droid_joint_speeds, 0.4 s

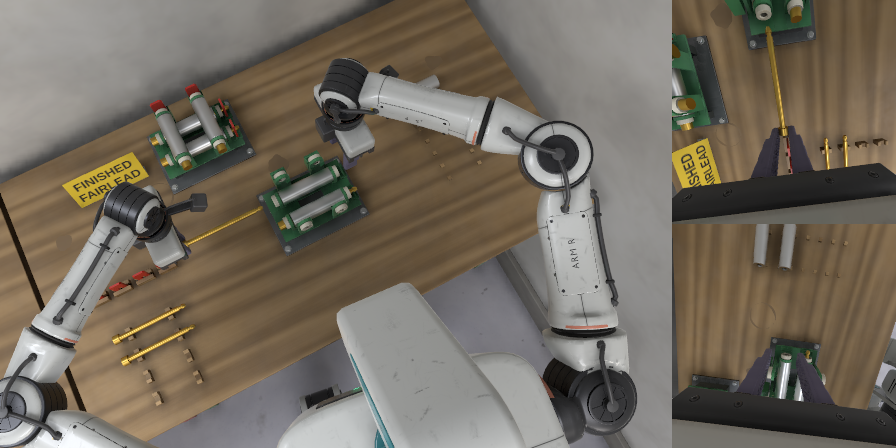R joints 106 13 -109 68 -70 81 -48, 552 -74 132, 1 0 -100, -99 -15 -1, 45. L joints 90 50 -92 95 90 -88 -36, 487 271 81, -1 0 -100, -99 -15 1, 17. Torso joints 376. Base. Camera 187 57 1128, 23 -7 -97, -32 -95 -1

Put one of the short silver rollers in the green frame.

[-0.09, 0.40, -0.07, -0.02, -0.10, -0.05, -0.41, 0.65, 0.00, -0.11, -0.08, -0.04, -0.01, 0.08, 0.07, 1.00, 0.000, 0.000, 0.000, 0.000]
